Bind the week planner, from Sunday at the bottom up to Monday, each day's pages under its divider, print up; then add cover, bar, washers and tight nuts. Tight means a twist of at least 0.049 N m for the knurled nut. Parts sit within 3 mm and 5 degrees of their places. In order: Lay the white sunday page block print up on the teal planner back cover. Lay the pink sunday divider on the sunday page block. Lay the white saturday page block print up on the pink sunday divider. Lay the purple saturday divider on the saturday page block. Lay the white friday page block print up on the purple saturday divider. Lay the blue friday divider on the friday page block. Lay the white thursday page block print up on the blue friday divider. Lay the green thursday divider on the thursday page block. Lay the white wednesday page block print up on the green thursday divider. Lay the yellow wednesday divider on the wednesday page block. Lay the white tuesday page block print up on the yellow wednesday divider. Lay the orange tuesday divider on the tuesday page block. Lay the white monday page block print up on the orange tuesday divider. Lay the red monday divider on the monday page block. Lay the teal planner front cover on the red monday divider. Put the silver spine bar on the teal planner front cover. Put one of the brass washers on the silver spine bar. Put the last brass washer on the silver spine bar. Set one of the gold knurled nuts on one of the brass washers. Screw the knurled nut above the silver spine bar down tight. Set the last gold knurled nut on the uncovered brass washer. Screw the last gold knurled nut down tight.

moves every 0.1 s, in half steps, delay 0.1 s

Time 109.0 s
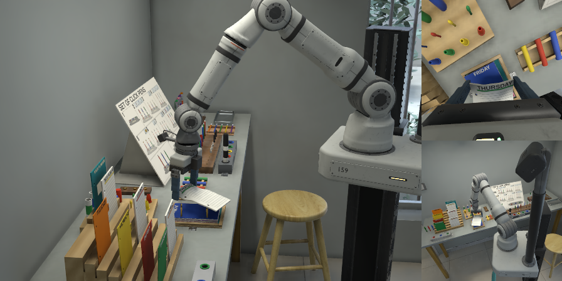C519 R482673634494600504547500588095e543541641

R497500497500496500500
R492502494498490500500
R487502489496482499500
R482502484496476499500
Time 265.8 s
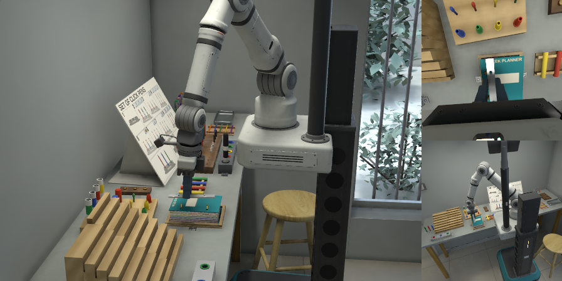C519 R485670621493600501512500599016e517531658

R505512487
R503512493498500502500
R500512498
R500514500
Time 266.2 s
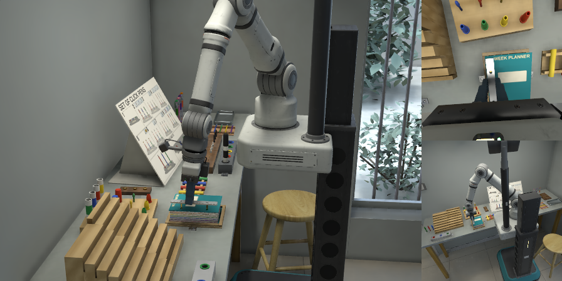C519 R486673617489599501512500599016e518533655

R500516500
R500516500
R500510500
hold
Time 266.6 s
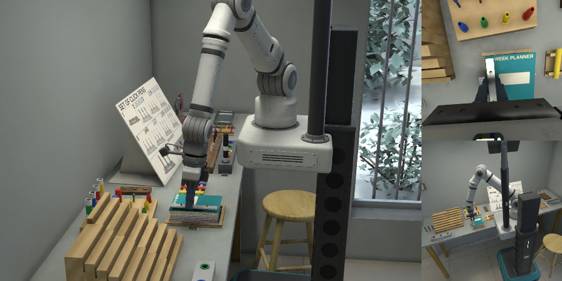C519 R486677617489599501512501599016e517535653

hold
hold
R500500500502500500510
hold
hold
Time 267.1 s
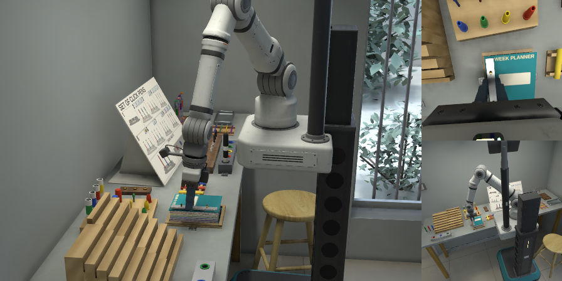C519 R486677617489599501512500599016e517536653

hold
hold
hold
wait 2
R502488502497500488500
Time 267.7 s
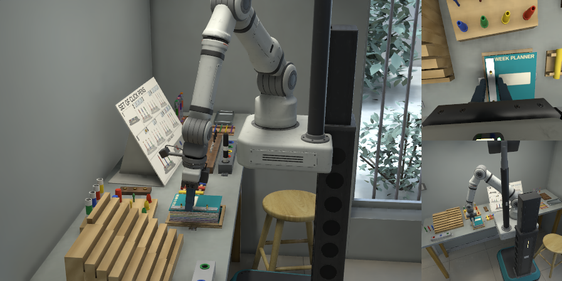C519 R486677617489599502512500599026e517536653

R505476503497498478500
R502462516498490484500
R495456534499480494500
R489464566500480498500
